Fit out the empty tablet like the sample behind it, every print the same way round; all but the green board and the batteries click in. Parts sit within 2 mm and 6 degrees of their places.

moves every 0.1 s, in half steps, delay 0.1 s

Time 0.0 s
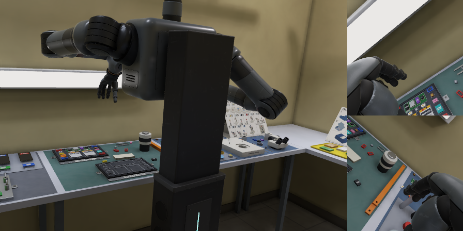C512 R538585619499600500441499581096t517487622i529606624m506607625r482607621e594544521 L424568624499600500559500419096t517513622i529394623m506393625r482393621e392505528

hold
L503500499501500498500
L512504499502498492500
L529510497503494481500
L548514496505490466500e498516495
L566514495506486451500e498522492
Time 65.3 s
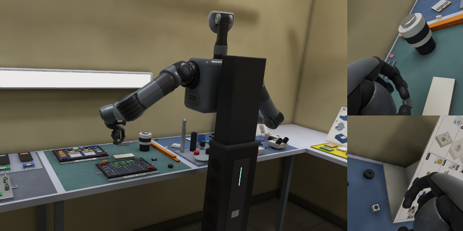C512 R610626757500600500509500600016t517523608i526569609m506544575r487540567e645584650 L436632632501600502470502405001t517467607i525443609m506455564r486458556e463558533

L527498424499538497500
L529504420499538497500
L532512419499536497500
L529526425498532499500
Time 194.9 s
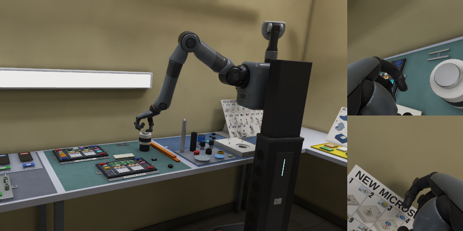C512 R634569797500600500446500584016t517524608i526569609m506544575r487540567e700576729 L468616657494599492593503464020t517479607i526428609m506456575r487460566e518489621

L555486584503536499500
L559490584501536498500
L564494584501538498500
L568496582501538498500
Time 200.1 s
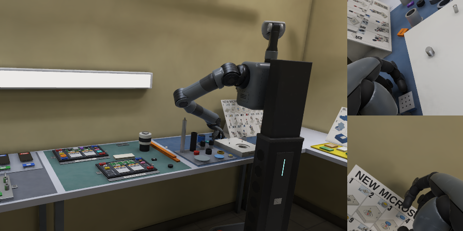C512 R635569797500600500446500584016t517524608i526569609m506544575r487540567e700576729 L588650740500600500429500430018t517478607i526430609m506456575r487460566e518566661

Li500505500
Li500505500
Lt500498500i500505500
Lt500499500i500500501
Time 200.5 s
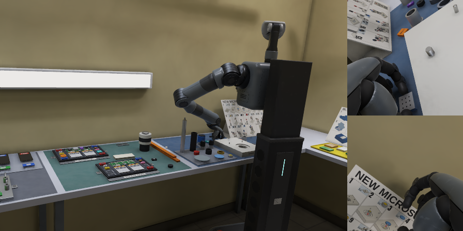C512 R635569797500600500446500584016t517524608i526569609m506544575r487540567e700576729 L588650740500600500429500430012t517474608i526436609m506456575r487460566e518566661

Lt500499499i500501499m500500499
Lt501498499i500503498m500500497r500500498
L500494500r500500497
L500486500t500497500i499504499m500500497r500500497
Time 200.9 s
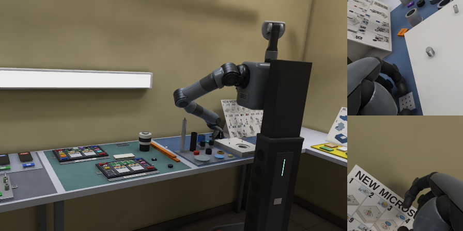C512 R635569797500600500446500584016t517524608i526569609m506544575r487540567e700576729 L588650740500600500429500430010t518473607i525437609m506456572r487460565e517565661

L499478502t500497499i500505499m500500497r500500497
L498472504t500495498i500505498m500500497r500500497
L495470504t500494498i499506498m500500497e490478506
L495472504i499507497m500500497r500499498e490478506
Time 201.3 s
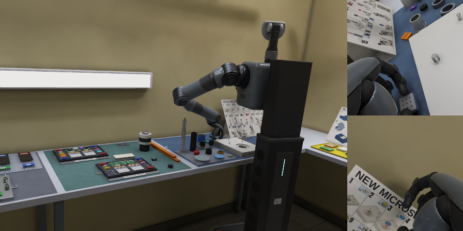C512 R635569797500600500446500584016t517524608i526569609m506544575r487540567e700576729 L587644741500600500429500430010t517473608i525437609m506456569r487460561e516562662

L499482502t501493497i499508496m500500497r500499498e494488503
Le497496501
Lt501492497m500500497r500499498
hold
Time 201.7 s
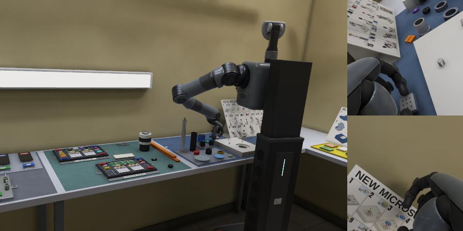C512 R635569797500600500446500584016t517524608i526569609m506544575r487540567e700576729 L587642741500600500429500430010t517473608i525437609m506456565r487458559e515560662

L498498499
L487482491500496500500m500499499r500499498
L470462479500490500500
L447446467501484498500
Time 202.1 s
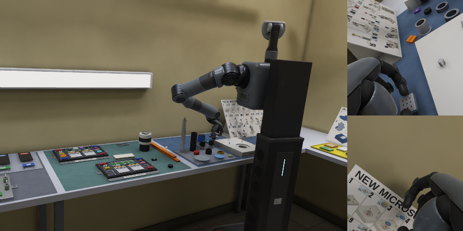C512 R635569798500600500446500584016t517524608i526569609m506544575r487540567e700576729 L584638739500600500431500427010t517473608i525437609m506455563r486457557e512558658

L429438462499478497500
L416444462499476497500
L409452463499476497500
L403462464499476497500
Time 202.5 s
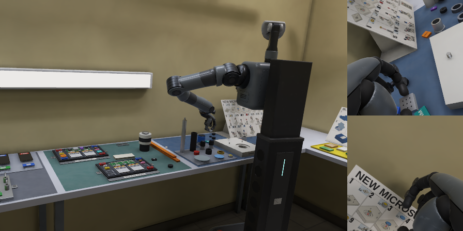C512 R634569797500600500446500584016t517524608i526569609m506544575r487540567e700576729 L567626731502600500445501417010t517473608i525437609m506455563r486457556e505544642

L402472463501478498500
L401478461501478498500
L400484458499480497500
L400488453499480497500
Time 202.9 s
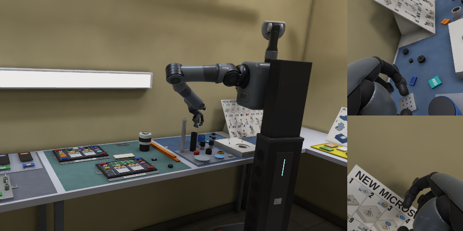C512 R634569797500600500446500584016t517524608i526569609m506544575r487540567e700576729 L545621722504600501459503409010t517473608i525437609m506455563r486457556e505526629

L402490450501482498500
L408492444501484498500
L410492438501484498500
L415494430501486498500
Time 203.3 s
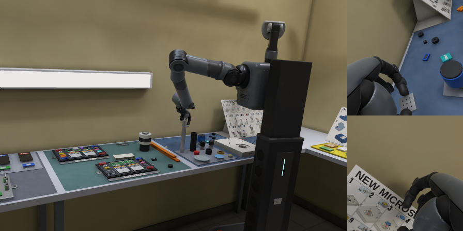C512 R634569797500600500446500584016t517524608i526569609m506544575r487540567e700576729 L525619710505600503472504404010t517473608i525437609m506455563r486457556e508510622

L420496425501486498500
L423496423500486500500
L425496419500486500500
L429498417498486499500e519458503
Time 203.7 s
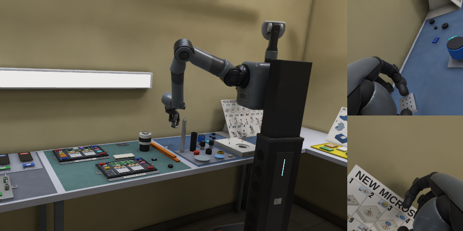C512 R635569797500600500446500584016t517524608i526569609m506544575r487540567e700576729 L508617693506600504482505402010t517473608i525437609m506455563r486457556e514499619

L432500416498486499500
L433502414498484499500
L433502414499484502500
L434504412499482502500
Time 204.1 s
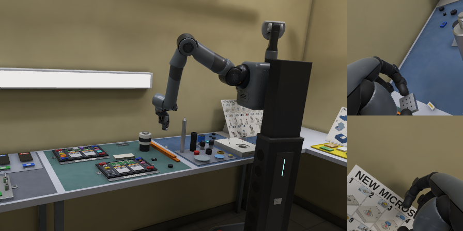C512 R634569797500600500446500584016t517524608i526569609m506544575r487540567e700576729 L493617674506600504493504400010t517473608i525437609m506455563r486457556e516493619

L435506410497478501500
L436506411497474501500
L436508411497474501500
L435512413497470501500
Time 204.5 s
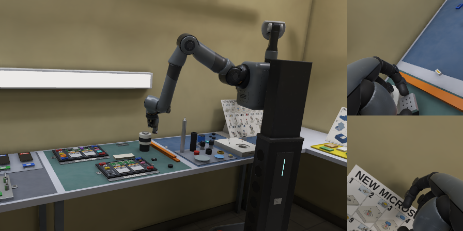C512 R635569797500600500446500584016t517524608i526569609m506544575r487540567e700576729 L479619654505600504511503401010t517473608i525437609m506455563r486457556e516493619

L434516415497468501500
L434518415497466501500
L436524416497464501500
L435530418497462501500
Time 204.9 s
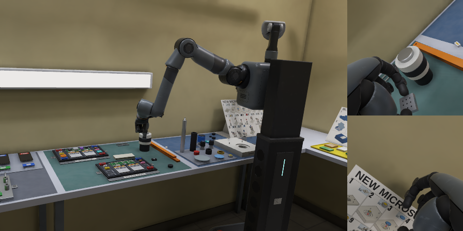C512 R634569797500600500446500584016t517524608i526569609m506544575r487540567e700576729 L465623636504600503536501407010t517473608i525437609m506455563r486457556e514500617

L437534419497464501500
L438542421497464501500
L442550426497466501500
L451556435497472501500
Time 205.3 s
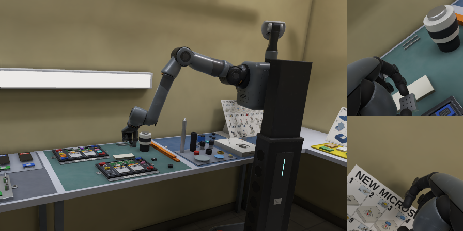C512 R634569797500600500446500584016t517524608i526569609m506544575r487540567e700576729 L452632618504600502559500419010t517473608i525437609m506455563r486457556e510512615

L460558444497478501500
L472548460499486502500
L482536474499492502500
L492520489
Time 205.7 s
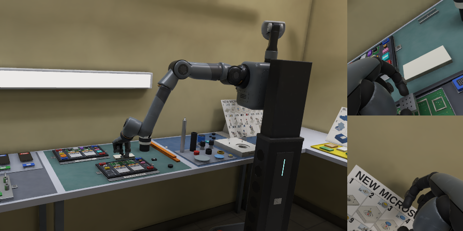C512 R634569797500600500446500584016t517524608i526569609m506544575r487540567e700576729 L445642609503600502568499427010t517473608i525437609m506455563r486457556e509526612

hold
L499500502
hold
hold
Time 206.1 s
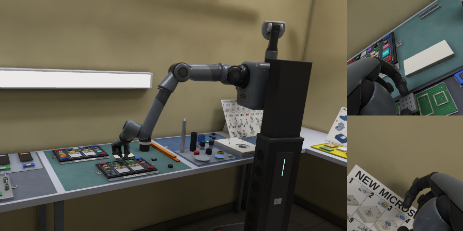C512 R635569797500600500446500584016t517524608i526569609m506544575r487540567e700576729 L445643608503600502568499427010t517473608i525437609m506455563r486457556e509528612

L491508491498500499500
L484514483
L489516487498502499500
L496512495
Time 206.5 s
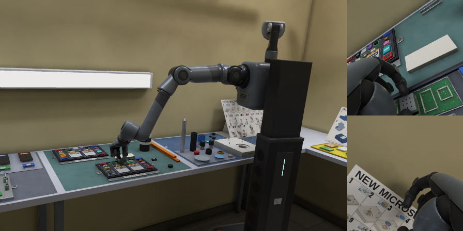C512 R634569797500600500446500584016t517524608i526569609m506544575r487540567e700576729 L443645606504600501568498427010t517473608i525437609m506455563r486457556e510533612

L497506501
L499504502
L500502500
hold
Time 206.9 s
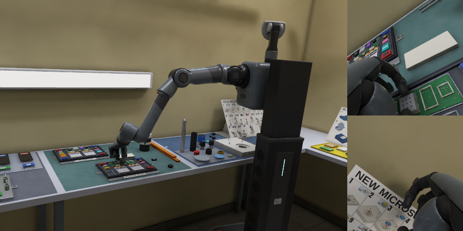C512 R635569797500600500446500584016t517524608i526569609m506544575r487540567e700576729 L442646606504600500568498426010t517473608i525437609m506455563r486457556e510534612

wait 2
Lt501494498i499506498
Lt501498499i500502499
Lt500501500i500499500
Lt500502500
Lt500503500i500498500
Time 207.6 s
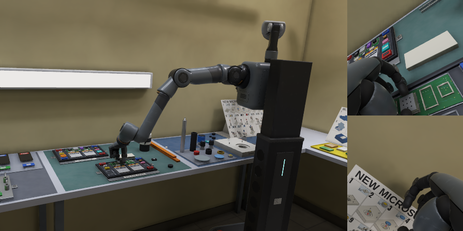C512 R635569797500600500446500584016t517524608i526569609m506544575r487540567e700576729 L442646606504600500568498426011t517473608i525437609m506455563r486457556e510534612

Lt500503500i500497500
Lt500503500i501494500m500501502r500501502
Lt500501500m500501506r500502506
Li500497500m500502507r500503507
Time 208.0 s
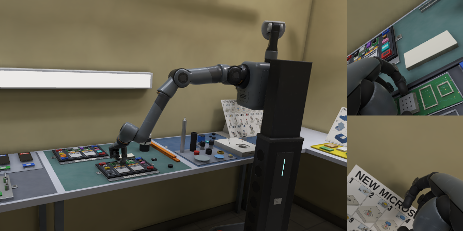C512 R634569797500600500446500584016t517524608i526569609m506544575r487540567e700576729 L443647606504600500568498426017t517477608i526432609m506455565r487458557e510534612

Lm500501507r500501506
L500498500m500500505r500500504
L503484504m500499504r500500503
L509468509500504500500
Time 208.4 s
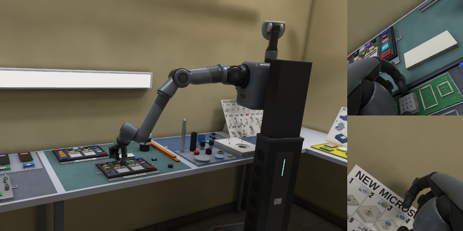C512 R634569797500600500446500584016t517524608i526569609m506544575r487540567e700576729 L443646606504600500568498426017t517477608i526430609m506457573r487460565e510533612

L520452522500512500500
L530442537502518501500t500503500i500498500
L540438556502526501500t500504500i500496500
L550442572502532501500
